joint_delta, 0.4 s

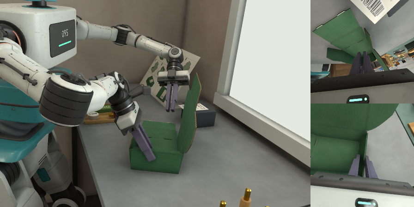R joints 80 35 -101 124 43 -81 94, 460 -97 58, 52 4 -86, 4 -100 -2, 19. L joints 76 58 -86 84 130 -64 86, 502 190 110, 1 -73 -68, 96 -18 20, 9. Torso joints 355. Base. Camera 515 -913 536, -6 93 -35, 99 10 8

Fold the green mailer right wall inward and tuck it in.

R498500498490511505489490 L543455506706280545373491 B500500500
